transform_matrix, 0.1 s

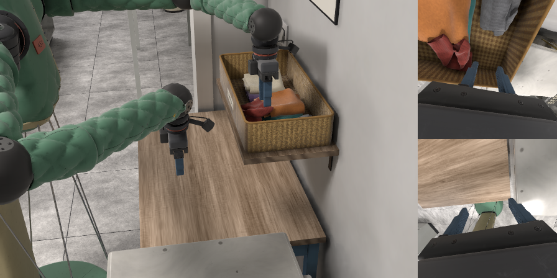R 534 -353 1092, 0 25 -97, 0 -97 -25, 90. L 790 -286 1216, 0 -10 -99, 1 -99 10, 41. Base. Camera 495 -1550 1871, 9 85 -52, 99 -12 -3
right matrix: 1.000 0.005 -0.003 0.534 0.005 -0.969 0.248 -0.353 -0.002 -0.248 -0.969 1.092; gripper: 0.090
left matrix: 1.000 0.009 -0.002 0.790 0.009 -0.995 -0.102 -0.286 -0.003 0.102 -0.995 1.216; gripper: 0.041
base: 0.000 0.000 0.000

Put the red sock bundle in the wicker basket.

left matrix: 1.000 0.009 0.001 0.792 0.009 -0.995 -0.104 -0.291 0.000 0.104 -0.995 1.191
